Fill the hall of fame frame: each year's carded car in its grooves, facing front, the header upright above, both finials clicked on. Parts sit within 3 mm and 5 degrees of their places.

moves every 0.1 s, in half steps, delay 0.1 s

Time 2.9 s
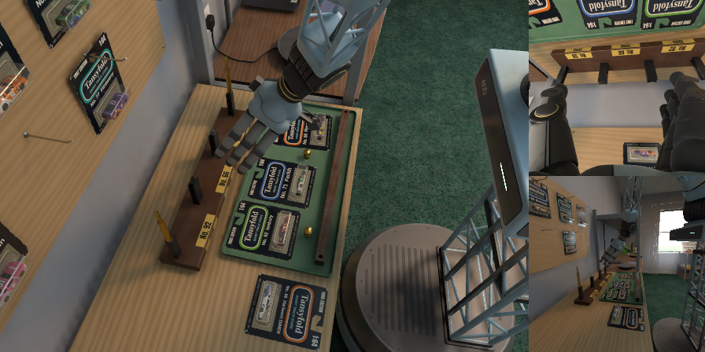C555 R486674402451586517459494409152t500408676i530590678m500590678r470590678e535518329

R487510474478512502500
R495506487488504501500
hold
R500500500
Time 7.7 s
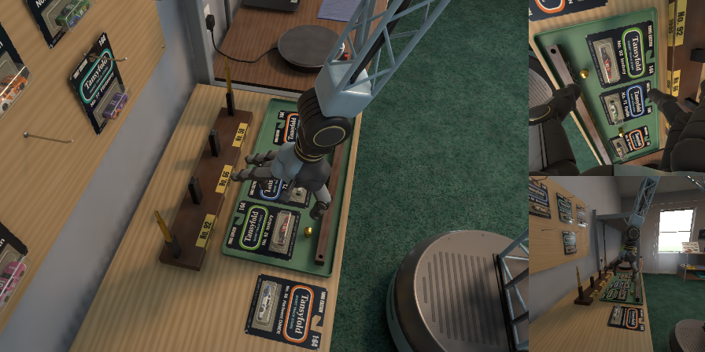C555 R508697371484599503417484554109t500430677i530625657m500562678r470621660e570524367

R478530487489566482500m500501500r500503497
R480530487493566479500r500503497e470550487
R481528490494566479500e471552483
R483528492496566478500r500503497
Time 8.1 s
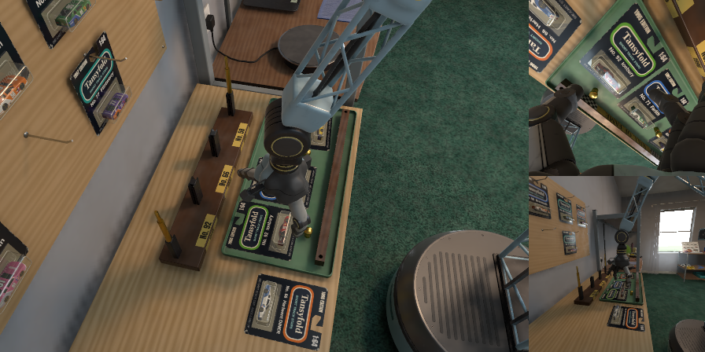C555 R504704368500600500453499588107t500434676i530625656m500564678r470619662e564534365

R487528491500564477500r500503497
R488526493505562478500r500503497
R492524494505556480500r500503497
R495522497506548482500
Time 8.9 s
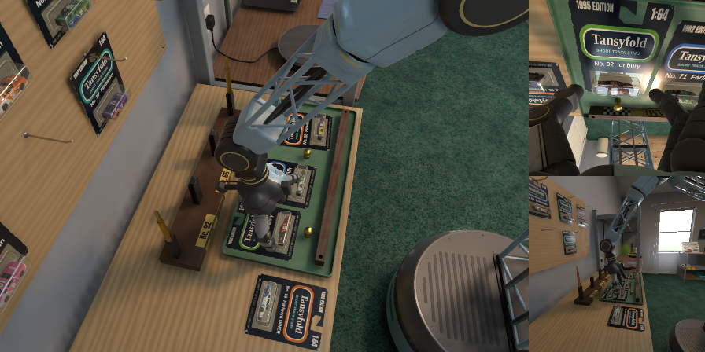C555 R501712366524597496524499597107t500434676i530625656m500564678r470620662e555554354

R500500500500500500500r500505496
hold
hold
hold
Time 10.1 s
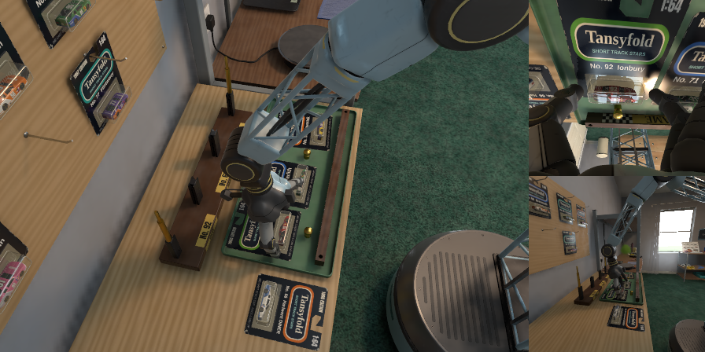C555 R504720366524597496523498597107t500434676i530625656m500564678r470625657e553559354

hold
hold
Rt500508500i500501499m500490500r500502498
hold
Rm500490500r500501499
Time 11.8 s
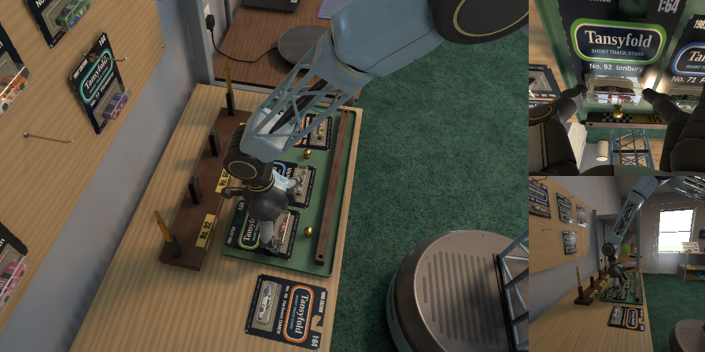C555 R503716366520598497523499597086t500442676i530626656m500551678r470626655e554557354

R476436496509500537500
R468444496510500541500
R466450496513500542500
R464454497513500542500
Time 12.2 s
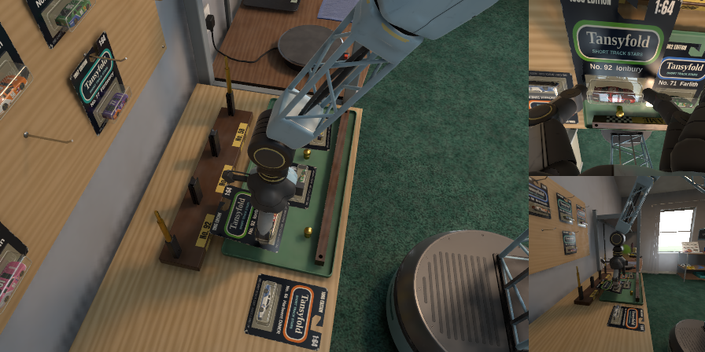C555 R497704365492600503523498597086t500442676i530626655m500551678r470626655e562539350

R462458495510500541500
R460462496510502541500
R462466495510500541500
R462468495510500541500
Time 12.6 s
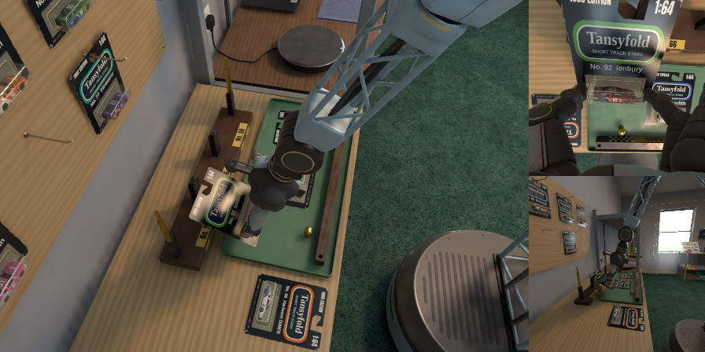C555 R488695364464592511525498597086t500442676i530626655m500551678r470626655e568530344

R462470497509500541500
R460474498509500541500e498510478
R460476498510500541500e493520471
R460482496510500541500e488530470
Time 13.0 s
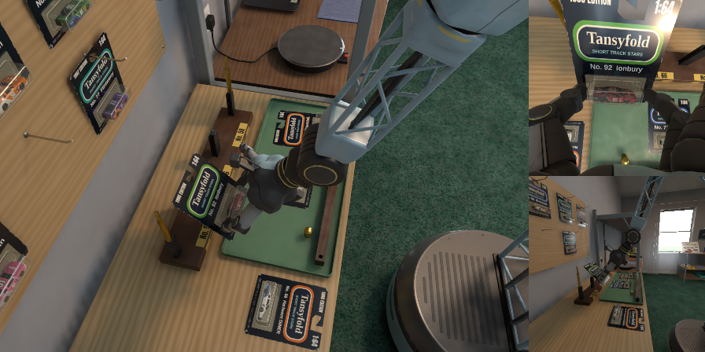C555 R478687364436575518525498597086t500442676i530626655m500551678r470626655e568530340

R459486500511500541500
R459492500509500541500
R459498500509500543500
R459508502511500543500
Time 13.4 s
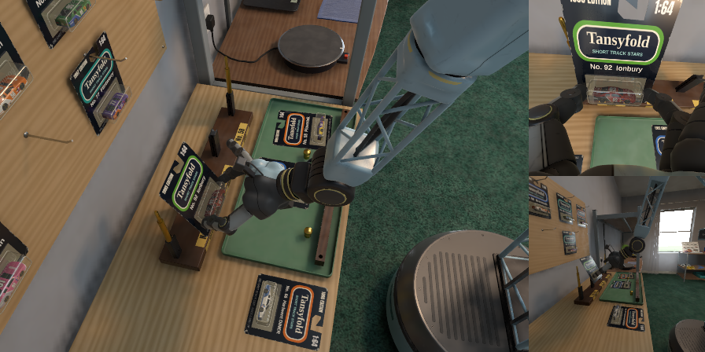C555 R470684364419555522525499597086t500442676i530626655m500551678r470626655e566537336

R460516504511500543500
R469522502508500537500e468598473
R480524503506500530500
R490516502504500517500
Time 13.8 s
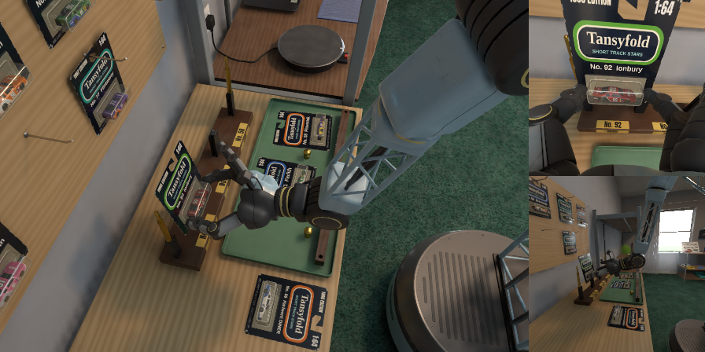C555 R462686364408530524525500597086t500442676i530626655m500551678r470626655e559554331

R498508500502500508500
R500500500
hold
hold
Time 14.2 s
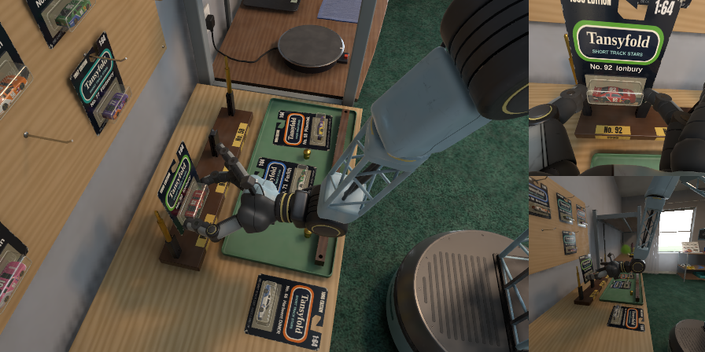C555 R461688364406524525525500597086t500442676i530626655m500551678r470626655e557561329

hold
R485504504502500508500
R471510507506502515500
R471520509505502513500
R483522504502500510500
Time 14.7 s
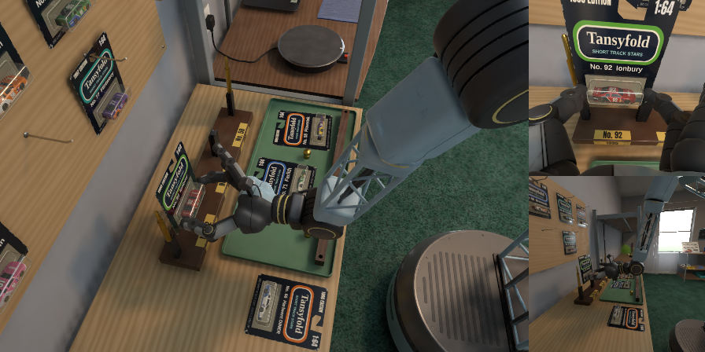C555 R458689365405519526526499597086t500442676i530626655m500551678r470626655e556566329

R493524504
R498530500
R500544500
R500554500e493556496
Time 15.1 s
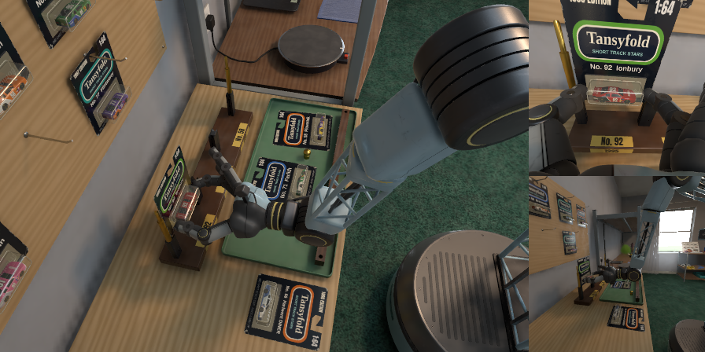C555 R455694366405515526526499597086t500442676i530626655m500551678r470626655e554575330

R500562502
R501562498
R502552500
R500540502
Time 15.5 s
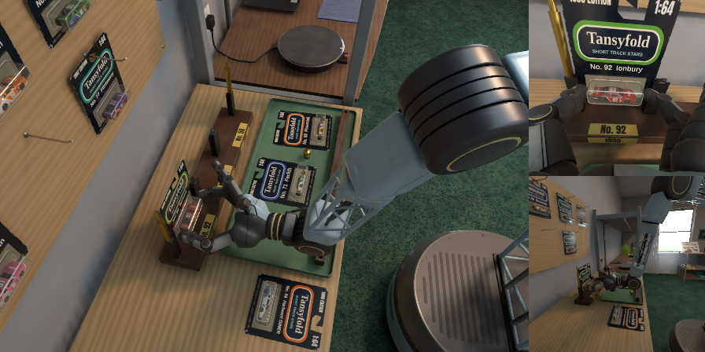C555 R455707366405514526526499597086t500442676i530626655m500551678r470626655e552587330

R500520500
R502506500
hold
hold
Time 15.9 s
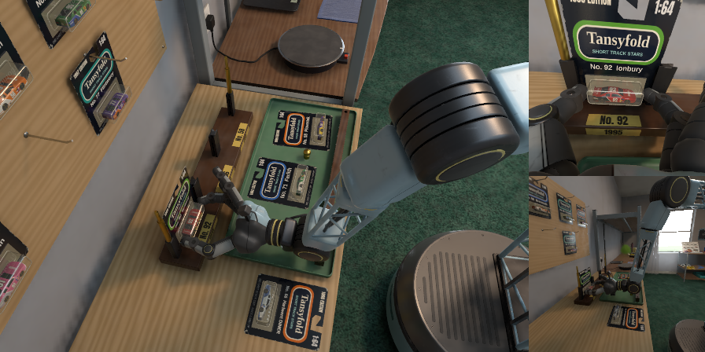C555 R455712366405515526526499597086t500442676i530626655m500551678r470626655e552592331

R500502500t500499500m500494500
Rt500499500m500498500
R500502500m500501500
hold
Rt500500501m500501500
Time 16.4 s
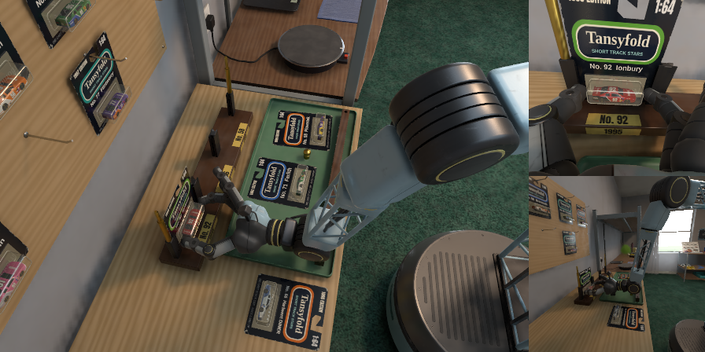C555 R455712366405515526526499597089t500440676i530626655m500553678r470626655e552592331

Rt500499500m500501500
R502500500t500497500m500503500
Rt500494500m500509500
Ri500499501r500499501
Rt500497500
Rt500500499m500502500r500499501
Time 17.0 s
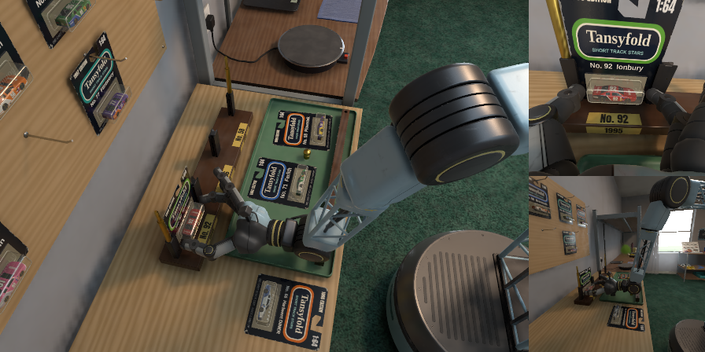C555 R456713366405515526526499597103t500435676i530626656m500561678r470626656e552592331

R500498500502500500500t500501500
R508494498511498493500t500499500m500502500
R515488494521496486500
R524482490532492479500e515464455
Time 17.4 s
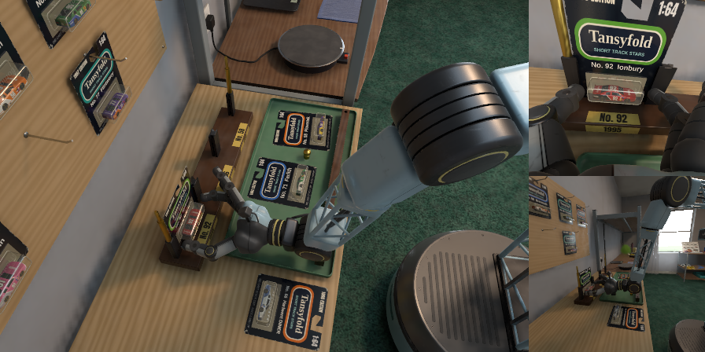C555 R457712366405516526525493597104t500435676i530625656m500563678r470625656e552591330

R528480487539490475500t500499500e521456445
R530482482544488470500e525458438
R530482480544488470500
R531482477544486470500
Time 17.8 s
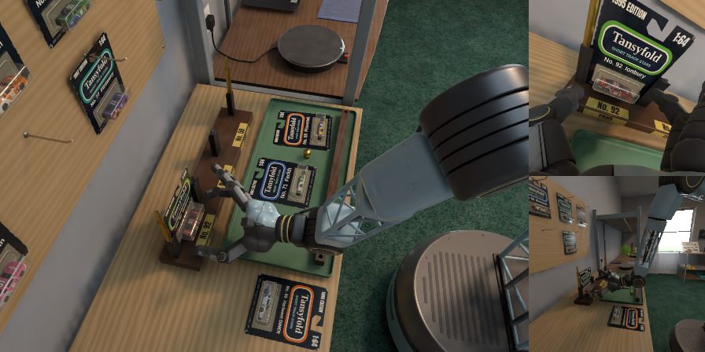C555 R463708362407529524510458590106t500434676i530625656m500564678r470625656e558581316

R531484476544484470500
R530484472544482470500
R531484469542480471500
R531486469542478471500e543472435
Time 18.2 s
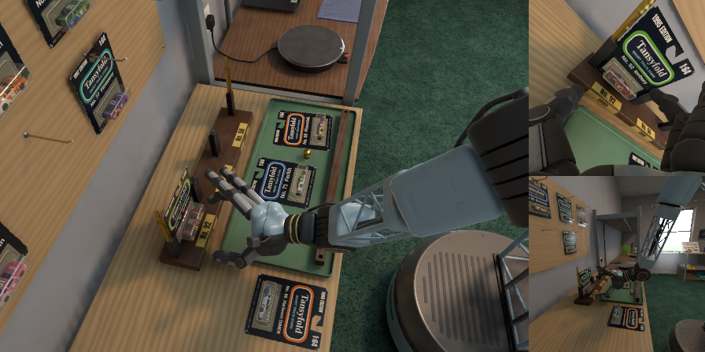C555 R469705357411539523490434574106t500434676i530625656m500564678r470625656e563574307

R531488469542478471500
R533490467541476473500
R532488465541474473500
R533490467538472472500
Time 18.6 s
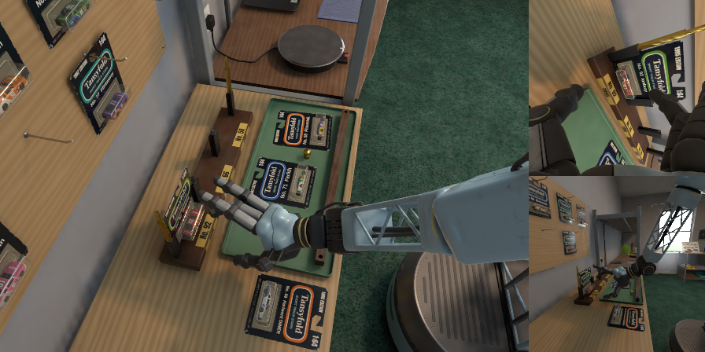C555 R476703350416550521463420547106t500434676i530625656m500564678r470625656e572569294

R532492465538472472500
R530494465537470474500
R532496463537468474500
R532496465537468474500
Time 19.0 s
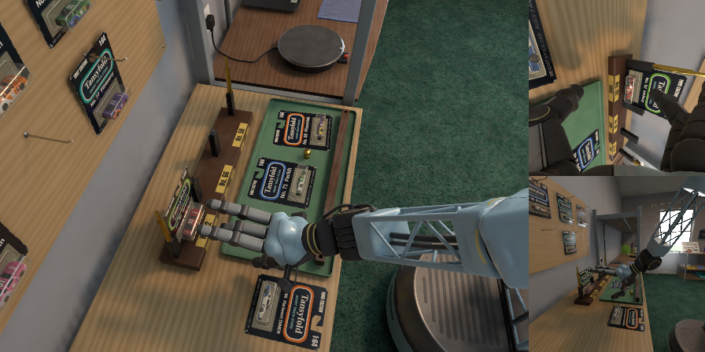C555 R484702341424562518438422508106t500434676i530625656m500564678r470625656e583563282

R530498463534466473500e535484468
R528500466532464473500e527482478
R528504466531464476500e521480486
R528506466531462476500e517478494
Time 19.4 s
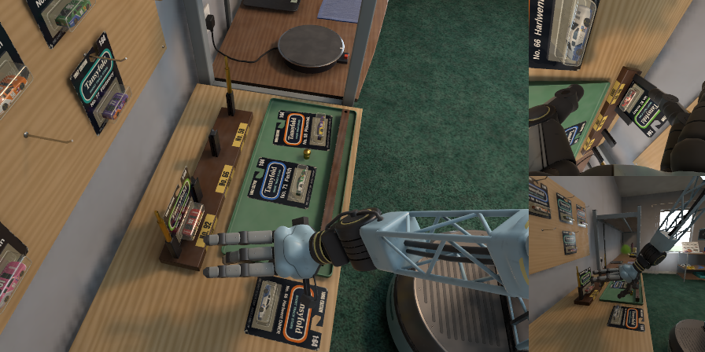C555 R491702334432572516427437472106t500434676i530625656m500564678r470625656e589560277

R528508466531460476500
R527510468529460476500
R523512467527458477500
R521514470525458475500
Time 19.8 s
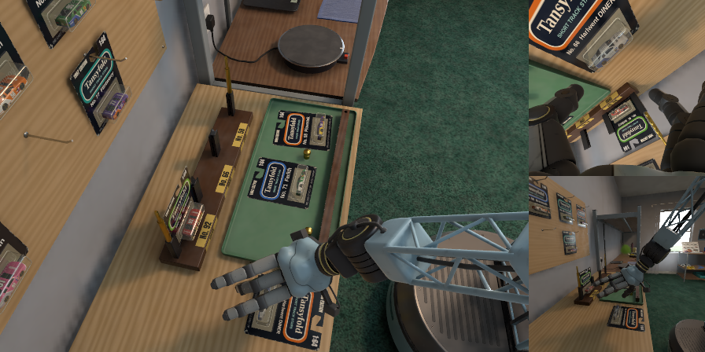C555 R496704327440579514431457442106t500434676i530625656m500564678r470625656e591557276

R520518472525458475500
R516520475523456478500
R512524476521454478500
R510526481519454479500
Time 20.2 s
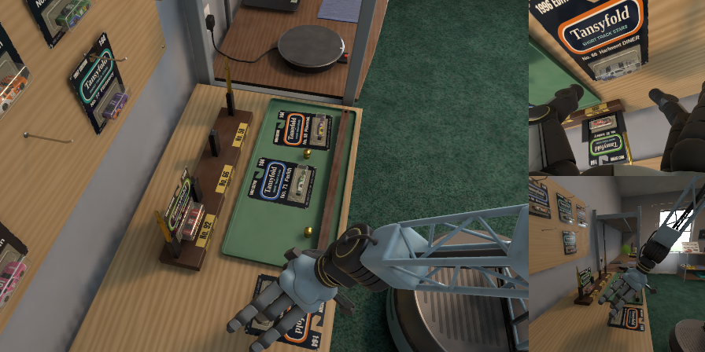C555 R500708321450586511449481416106t500434676i530625656m500564678r470625656e590553280

R505526488518458481500
R500520494514466488500
R499514496509476494500
R500508498505488497500
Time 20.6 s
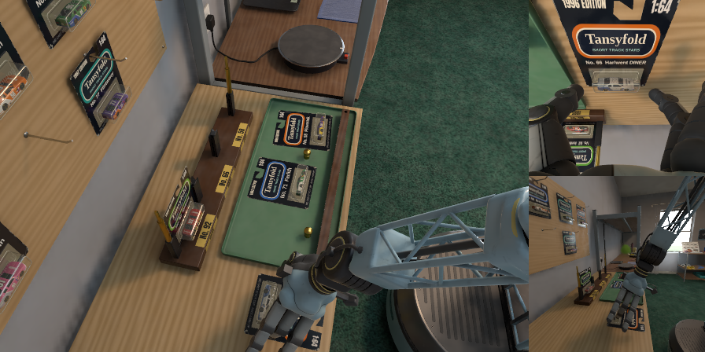C555 R501713318457590509474497403106t500434676i530625656m500564678r470625656e584552286

hold
hold
hold
R492512502
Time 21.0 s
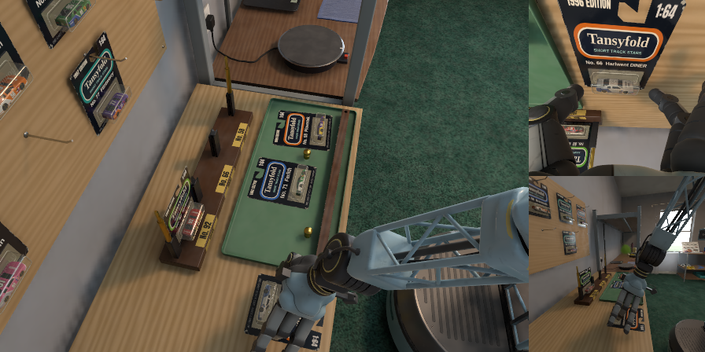C555 R501714318457590509477499403106t500434676i530625656m500564678r470625656e583552287

R485524504
R485530504
R486526503
R492516502
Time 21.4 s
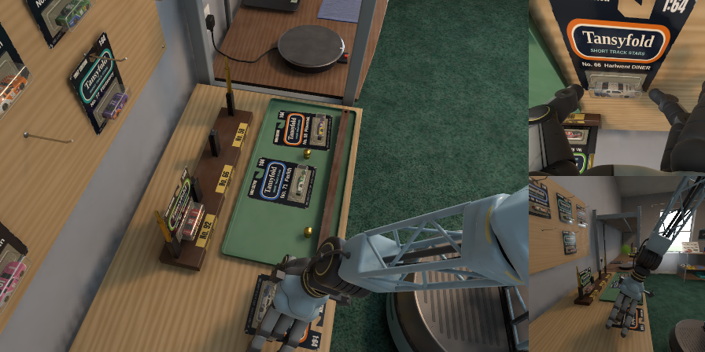C555 R498719319457590509477499403106t500434676i530625656m500564678r470625656e581556288

R494510501
hold
hold
hold
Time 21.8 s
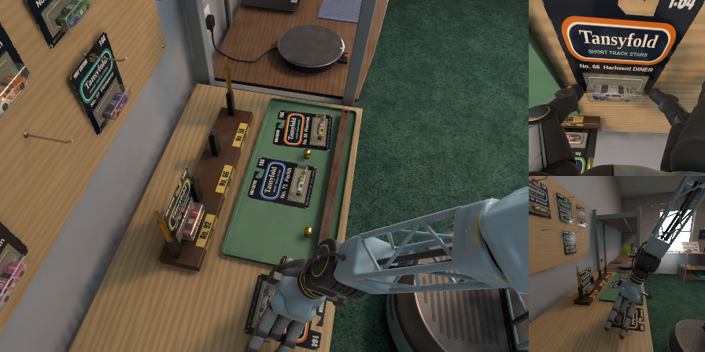C555 R497721319457590509477498403106t500434676i530625656m500564678r470625656e579559288

Rt500507500i500501499m500491500r500501499
Rm500490501
Rm500490500
Rm500490500
Rt500502500m500490500
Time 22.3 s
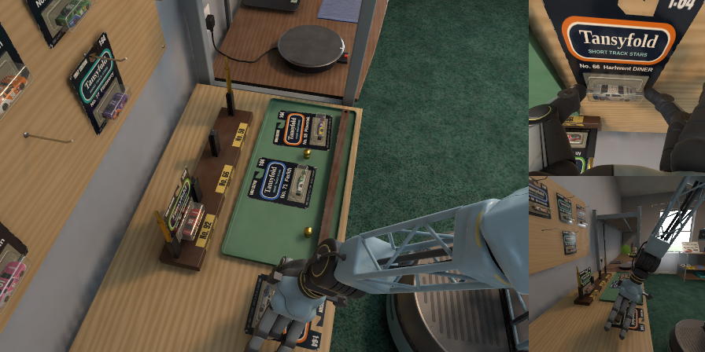C555 R497721319457590509477498403091t500440676i530626656m500554679r470626656e580559288

Rt500503500m500490500
Rt500506499m500490499
Rt500508499m500490499
Rt500510499
Rt500511500
Rt500511501
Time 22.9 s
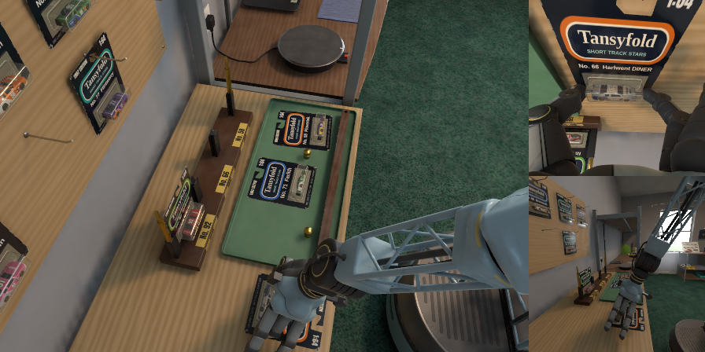C555 R497721319457590509477498403087t500441675i530626656m500551678r470626656e580559288

hold
R500498500
R499488504495510503500
R496476509489522507500
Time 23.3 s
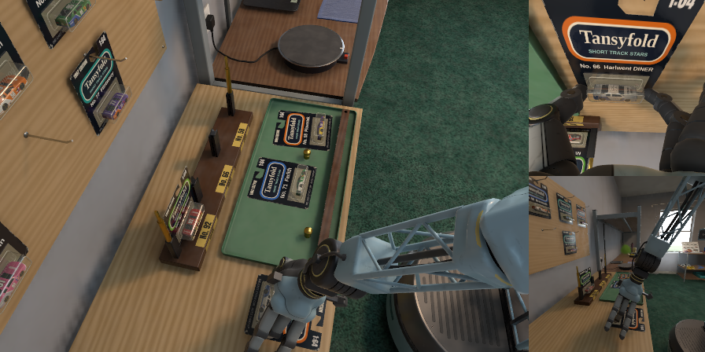C555 R497721319457590509476498403087t500442676i530626656m500553678r470626656e580559288

R492464518487532512500e515486488
R485456531483540515500e514482492
R482452542479546516500e505480505
R480452549477546516500e501476512
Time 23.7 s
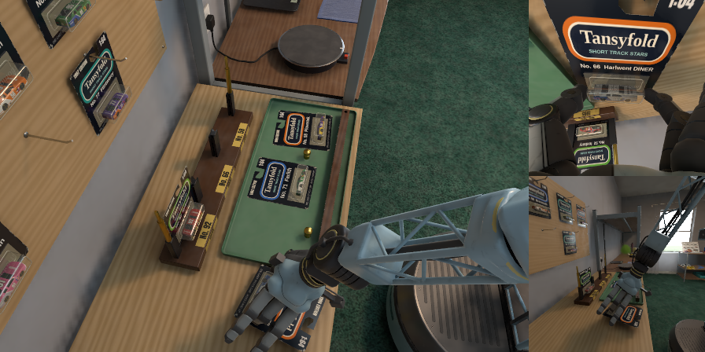C555 R495713324452587510453484413087t500442676i530626655m500553678r470626656e582555287

R479454553475546517500e496476517
R480458557475546517500e491480523
R477460562473544517500e489480528
R477460562473544517500e487480530
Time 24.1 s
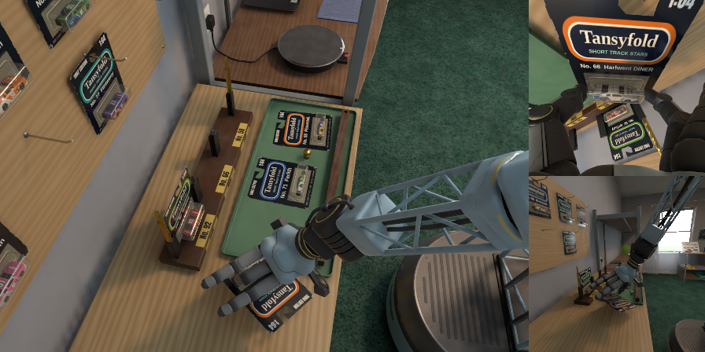C555 R490703336445583512430463439087t500442676i530626655m500553678r470626656e581550291

R479462563473544517500e484480535
R481464563472542520500e483478539
R482468565472540520500
R482470565472540518500
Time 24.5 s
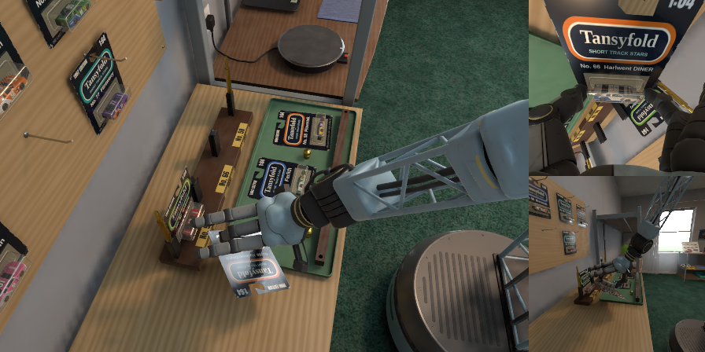C555 R486695349439578514422444473087t500442676i530626655m500553678r470626656e578545299

R480472565470540518500
R482472565468540521500
R483476564468538521500
R483478564468538521500
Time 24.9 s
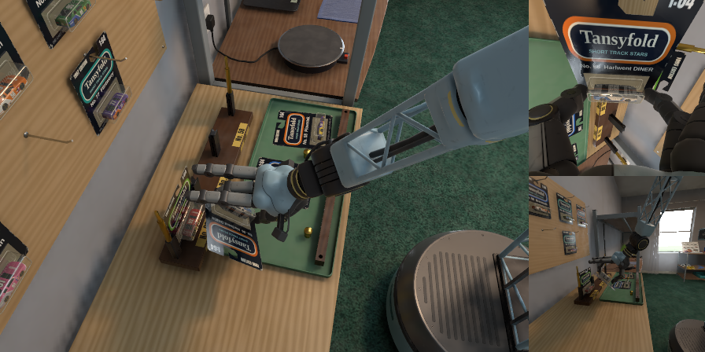C555 R481689363433572516428431510087t500442676i530626655m500553678r470626656e573540311

R483480562466536519500
R485482562466536519500e480486573
R484484560464536520500e481490571
R485486555464534522500
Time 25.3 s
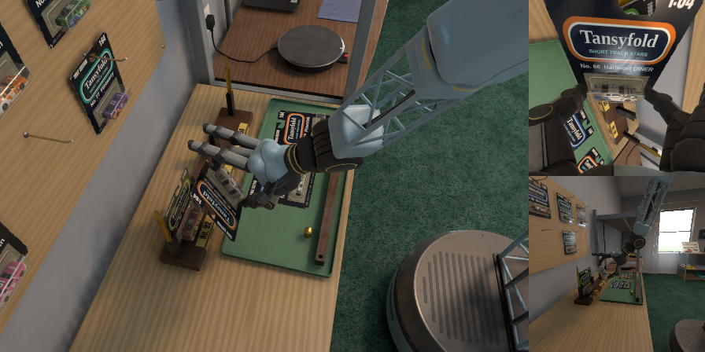C555 R478685376428566518446429546087t500442676i530626655m500553678r470626656e569537326

R485488555464532522500
R487492555462532522500
R487494553460532523500
R488498549460532523500
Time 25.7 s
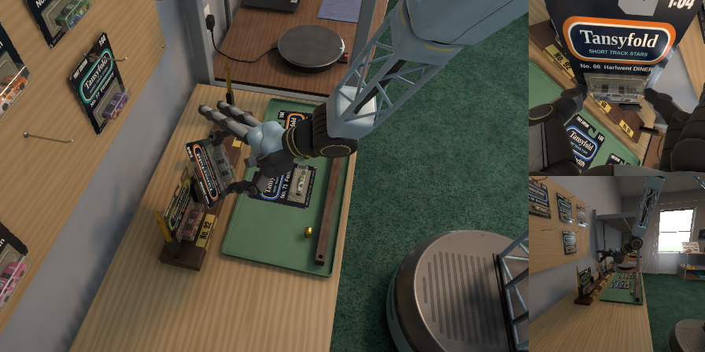C555 R474682389422559520476442578087t500442676i530626655m500553678r470626656e564536347

R487500545462530520500
R488504540460528521500
R489506538460528523500e488518575
R491510535458526523500e489524569
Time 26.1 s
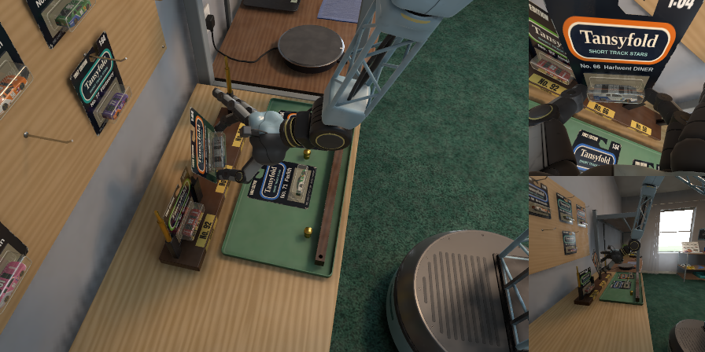C555 R471683397418553522500462593087t500442676i530626655m500553678r470626656e562537360

R490514525460524523500e490528567
R490516519462522522500
R493514512470518518500
R496510507478512512500
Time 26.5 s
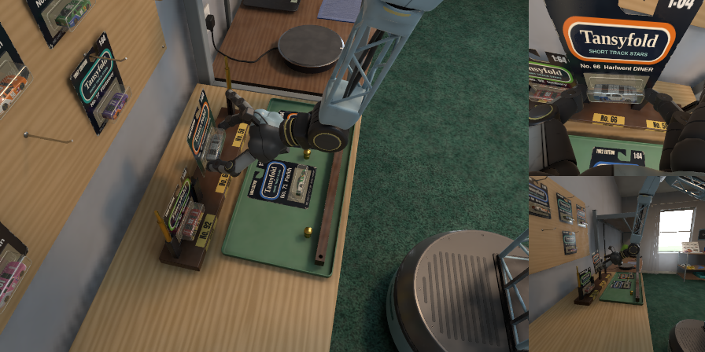C555 R469686402414546523521491597087t500442676i530626655m500553678r470626656e560542374

R498508500
hold
R500500500500500500500
hold
hold
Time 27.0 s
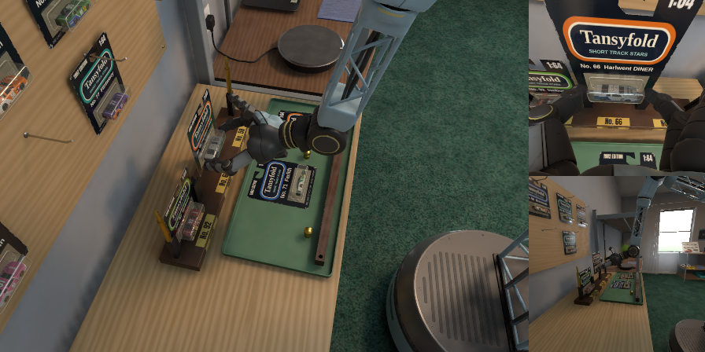C555 R469687403414545523525499597087t500442676i530626655m500553678r470626656e559545378

hold
R488506503500500502500
R477514508499500504500
R479520507
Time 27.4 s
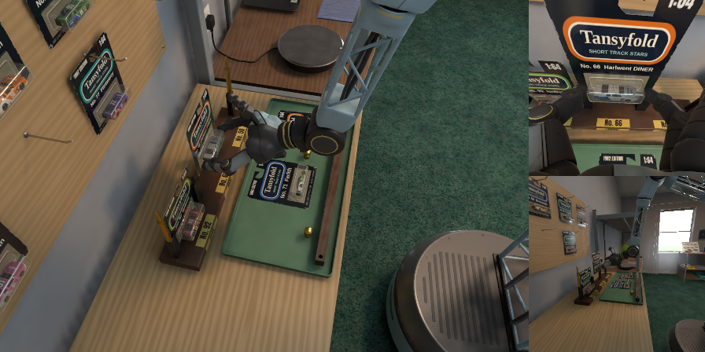C555 R467688403413544523525499597087t500442676i530626655m500553678r470626656e559546379

R491524504
R496526501
R500534500
R500546500e485542498
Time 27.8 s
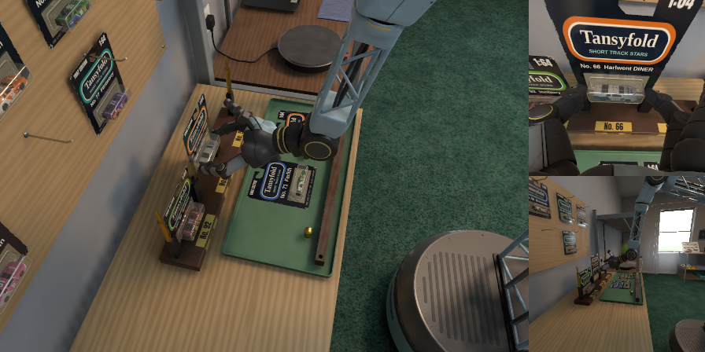C555 R465693404413543523525500597087t500442676i530626655m500553678r470626656e557552380

R500554500e483550498
R502560500e482558503
R502558500e484556502
R502548500e488546501
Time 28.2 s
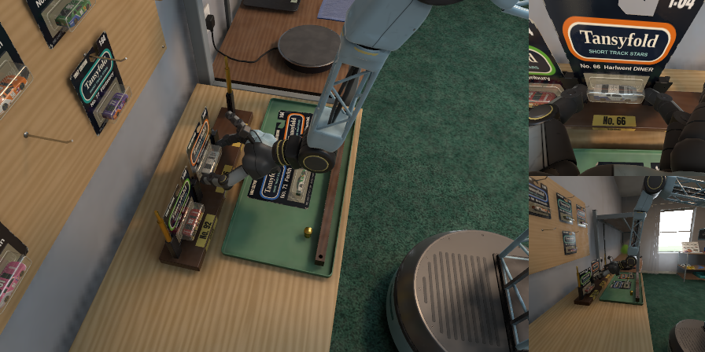C555 R465705404413543523525500597087t500442676i530626655m500553678r470626656e554562380

R500534500e492534500
R500518500
hold
R502500500
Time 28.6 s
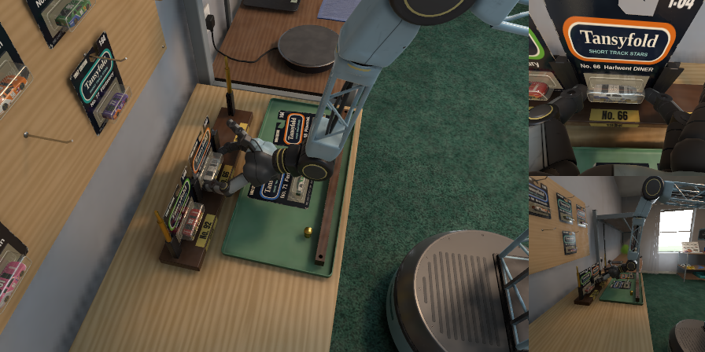C555 R465711404413543523525500597087t500442676i530626655m500553678r470626656e552569380

hold
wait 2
R500502500t500499500m500494500
Rt500499500m500499500
R500502502m500501500
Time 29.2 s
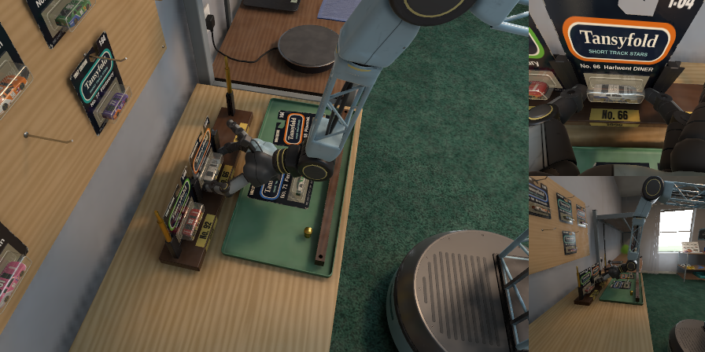C555 R465712404413543523525500597088t500441676i530626655m500553679r470626656e552569380

hold
Rt500499500m500501500
R502500500m500502500
Rt500495500m500506500
Rt500493500i500499501m500507500r500499501
Rt500495500
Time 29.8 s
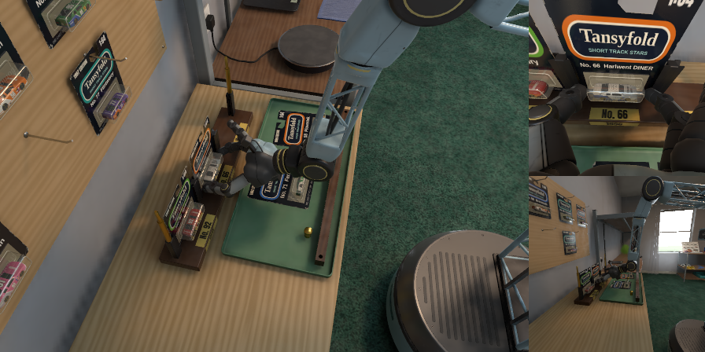C555 R465712404413543523526500597093t500439676i530626655m500556679r470626656e552570380

Rt500499500
R502498500500500498500
R518486497497500488500t500499500m500503500
R536474497495500474500
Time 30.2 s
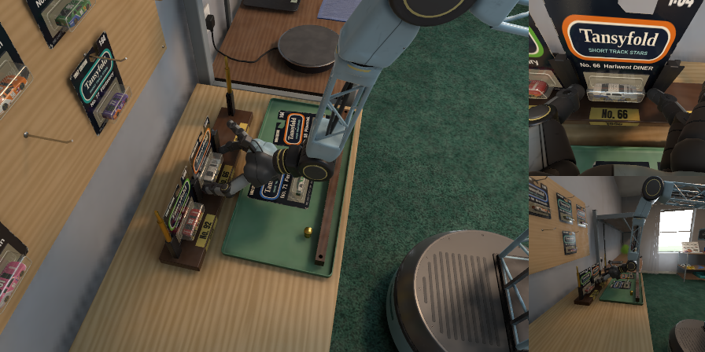C555 R465712404413545523525500597102t500436676i530625656m500561679r470625656e552567381

R555468506495500464500
R567472518493498458500
R571478533491498457500
R574478545491498457500
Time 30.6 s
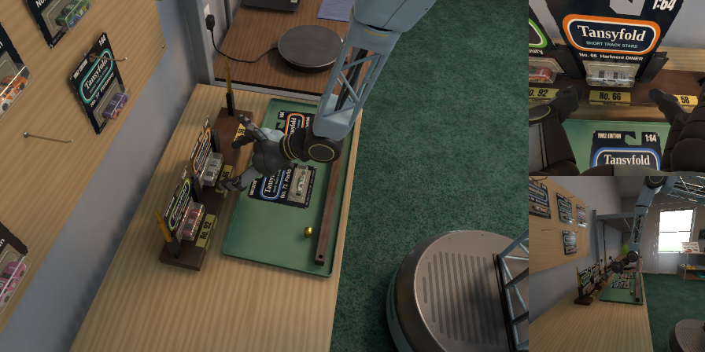C555 R478706406427566520524498597105t500434676i530625656m500563679r470625656e559548384

R576480553493498456500
R577484559493498456500
R577488567491498457500
R578490571491498457500
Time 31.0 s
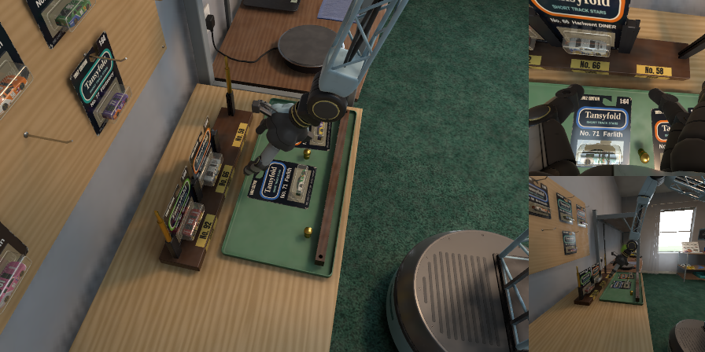C555 R492703415446583516523496597106t500434676i530625656m500563679r470625656e566537391

R579494575491498459500
R579500575491498459500
R579508575489498457500
R580514577489496457500e525518574
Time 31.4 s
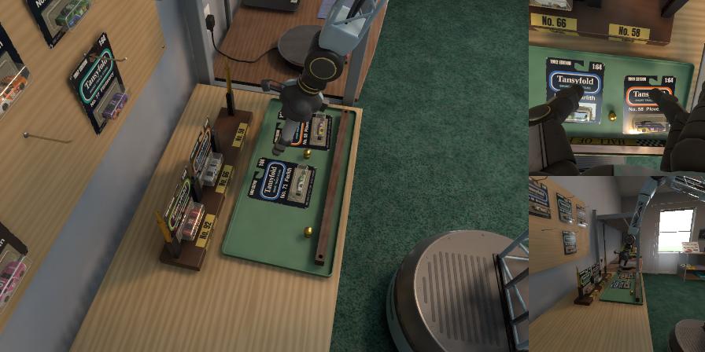C555 R511703432476597509520496598106t500434676i530625656m500563679r470625656e575532410

R579526573489496457500e513536567
R572536564491496457500e499552554
R553538546492498463500e487558536
R534536528492498469500e483556521
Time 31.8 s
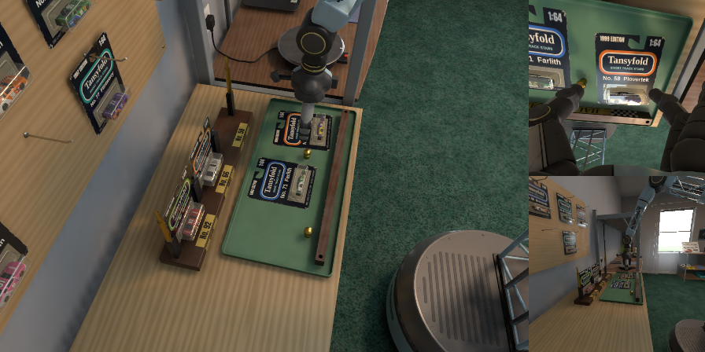C555 R527709446505600502516497599106t500434676i530625656m500563679r470625656e576541421

R518522514e486536508
R507508504500500492500e494514501
R502498500501500498500e498502499
Re498502499
